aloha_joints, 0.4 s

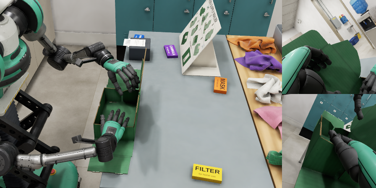R joints 25 28 -15 88 94 -82 -68, 458 -112 809, -10 47 -88, 15 88 46, 29, tips 56 104 74, 27 142 100, 5 154 102, -18 145 97, -40 124 83. L joints 25 20 -29 122 30 -47 2, 514 -29 975, 47 -45 -76, -57 51 -64, 60, tips 15 -9 124, 21 -85 125, 4 -85 126, -13 -85 122, -27 -86 109. Torso joints 235. Base. Camera 638 -1042 1719, -5 80 -60, 100 8 2
[0.442, 0.350, -0.514, 2.126, 0.528, -0.818, 0.037, 0.63, 0.015, -0.009, 0.124, 0.021, -0.085, 0.125, 0.004, -0.085, 0.126, -0.013, -0.085, 0.122, -0.027, -0.086, 0.109, 0.431, 0.484, -0.254, 1.532, 1.637, -1.431, -1.181, 0.30, 0.056, 0.104, 0.074, 0.027, 0.142, 0.100, 0.005, 0.154, 0.102, -0.018, 0.145, 0.097, -0.040, 0.124, 0.083, 0.235, 0.000, 0.000, 0.000]

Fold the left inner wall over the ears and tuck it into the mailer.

[0.573, 0.349, -0.514, 1.938, 0.653, -0.758, -0.038, 0.63, 0.015, -0.009, 0.124, 0.021, -0.085, 0.125, 0.004, -0.085, 0.126, -0.013, -0.085, 0.122, -0.029, -0.088, 0.109, 0.422, 0.478, -0.261, 1.512, 1.631, -1.429, -1.201, 0.33, 0.058, 0.102, 0.076, 0.026, 0.144, 0.096, 0.005, 0.154, 0.102, -0.018, 0.145, 0.098, -0.041, 0.123, 0.084, 0.234, 0.000, 0.000, 0.000]
